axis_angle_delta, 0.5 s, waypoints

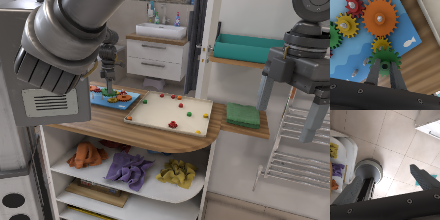R 476 -436 414, 0 0 -100, 0 -100 0, 110. L 230 519 93, 0 0 -100, 13 -99 0, 22. Base. Camera 140 -755 619, 28 85 -45, 96 -28 6

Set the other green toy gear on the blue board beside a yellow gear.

right position: 0.0 0.0 0.0
left position: -3.9 4.7 -1.3; rotation: 0.36 -0.08 0.93 0.9; gripper: 1.3
base: 0.0 0.0 0.0
